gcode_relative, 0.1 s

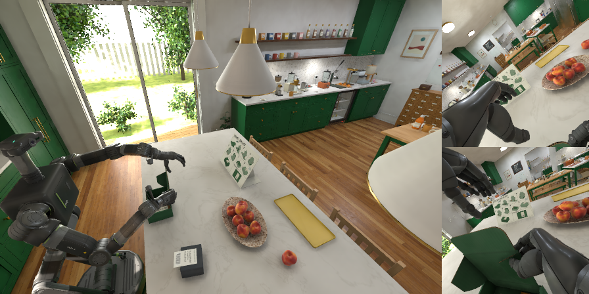R 605 -95 204, 8 88 -46, 100 -8 1, 0, tips 14 39 123, 20 54 124, 1 53 124, -13 53 121, -27 52 109. L 677 -55 340, 29 -1 -96, -96 2 -29, 78, tips 15 0 124, 21 -93 126, 4 -93 125, -12 -94 122, -27 -91 108. Base. Camera 613 -997 1042, 30 80 -53, 93 -36 -1

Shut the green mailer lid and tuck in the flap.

T2 G91 G1 X0.1 Y-1.1 Z-1.3 A0.0 B0.0 C0.0 S77.7
